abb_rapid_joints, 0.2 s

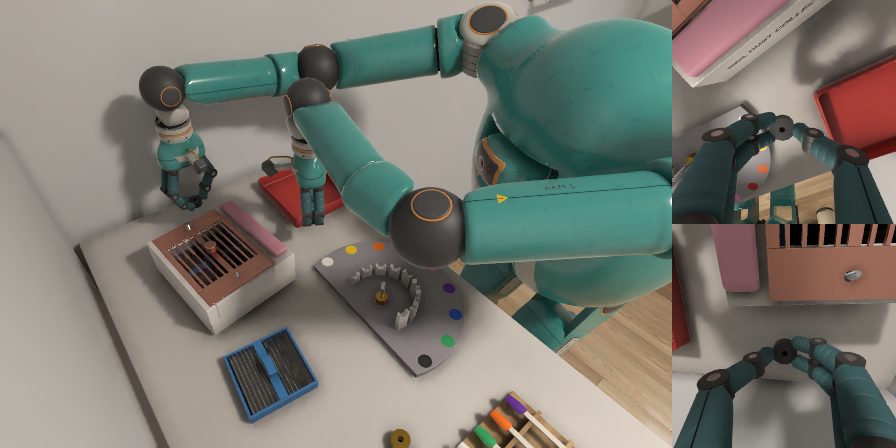R joints 85 44 -40 53 64 -99 -8, 647 -282 77, -1 0 -100, 89 46 0, 17, tips 0 -19 145, 12 16 147, -12 15 146. L joints 103 8 -66 72 -103 95 -17, 434 -158 85, 0 0 -100, -18 -98 0, 17, tips 0 17 145, 12 -17 147, -12 -16 146. Torso joints 427. Base. Camera 589 418 629, -24 -68 -69, -95 32 2
T_ROB_R: MoveAbsJ [85.5,43.6,-39.7,52.5,63.9,-99.2,-7.5], vmax, fine, tool0;
T_ROB_R: g_MoveTo 17.1;
T_ROB_R: Set_thumb [0.0,-18.5,144.9];
T_ROB_R: Set_index [11.5,16.1,146.5];
T_ROB_R: Set_middle [-11.5,15.2,145.9];
T_ROB_L: MoveAbsJ [103.1,7.6,-66.3,71.7,-102.7,95.0,-17.0], vmax, fine, tool0;
T_ROB_L: g_MoveTo 16.5;
T_ROB_L: Set_thumb [0.0,17.2,145.1];
T_ROB_L: Set_index [11.5,-16.6,146.7];
T_ROB_L: Set_middle [-11.5,-16.3,146.3];
Set_torso [427.5];
Set_base [0.0,0.0,0.0];

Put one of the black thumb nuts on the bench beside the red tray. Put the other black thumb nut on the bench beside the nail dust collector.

T_ROB_R: MoveAbsJ [82.9,41.7,-38.4,51.1,61.4,-96.7,7.7], vmax, fine, tool0;
T_ROB_R: g_MoveTo 2.3;
T_ROB_R: Set_thumb [0.0,-4.0,139.4];
T_ROB_R: Set_index [11.5,4.6,142.0];
T_ROB_R: Set_middle [-11.5,4.7,142.4];
T_ROB_L: MoveAbsJ [101.7,6.9,-70.0,70.3,-103.1,91.3,-39.2], vmax, fine, tool0;
T_ROB_L: g_MoveTo 1.6;
T_ROB_L: Set_thumb [0.0,3.0,139.6];
T_ROB_L: Set_index [11.5,-5.3,142.2];
T_ROB_L: Set_middle [-11.5,-5.4,142.3];
